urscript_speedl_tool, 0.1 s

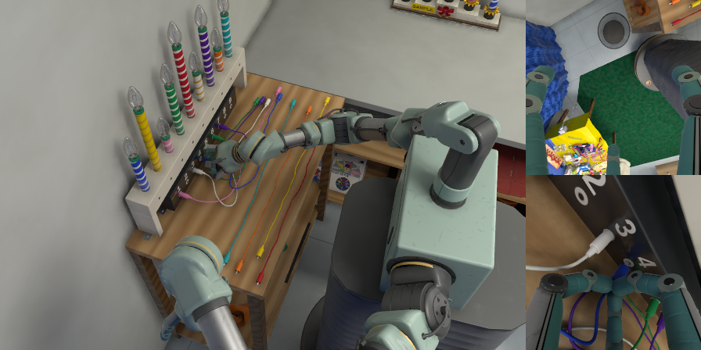R -190 1272 950, -63 70 34, 10 -36 93, 1, tips 0 -9 133, 6 3 130, -8 6 133. L -123 941 332, 0 100 0, 27 0 96, 142, tips 0 82 147, 71 -41 147, -71 -41 147. Base. Camera 1303, -2 82 58, 100 3 0

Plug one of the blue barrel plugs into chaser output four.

speedl(in_tool([0.027, 0.020, 0.032, 0.00, 0.00, 0.00]), a=5) # right
rq_move(255) # right
set_thumb([0.000, 0.000, 0.000]) # right
set_index([0.000, 0.000, 0.000]) # right
set_middle([0.000, 0.000, 0.000]) # right
speedl(in_tool([-0.004, 0.001, -0.001, 0.00, 0.00, 0.00]), a=5) # left
rq_move(0) # left
set_thumb([0.000, 0.000, 0.000]) # left
set_index([0.000, 0.000, 0.000]) # left
set_middle([0.000, 0.000, 0.000]) # left
set_base([0.000, 0.000, 0.00])
